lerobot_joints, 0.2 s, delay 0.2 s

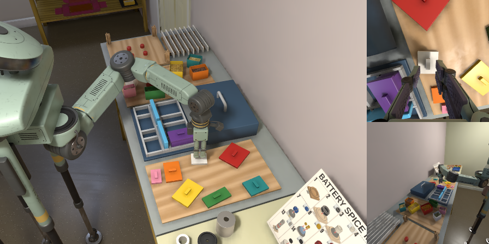R joints -61 107 85 106 73 90 -45, 700 47 73, 0 0 -100, -2 -100 0, 33. Torso joints 607. Base. Camera 602 -815 1082, 3 71 -70, 100 -5 -1
{"j1.pos": -60.6, "j2.pos": 106.5, "j3.pos": 85.4, "j4.pos": 105.9, "j5.pos": 72.9, "j6.pos": 89.8, "j7.pos": -44.6, "grip.pos": 27, "t1.pos": 607.2, "forward.pos": 0.0, "left.pos": 0.0, "turn_left.pos": 0.0}

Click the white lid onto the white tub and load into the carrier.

{"j1.pos": -60.7, "j2.pos": 106.1, "j3.pos": 85.9, "j4.pos": 106.3, "j5.pos": 73.4, "j6.pos": 89.2, "j7.pos": -44.8, "grip.pos": 27, "t1.pos": 607.1, "forward.pos": 0.0, "left.pos": 0.0, "turn_left.pos": 0.0}
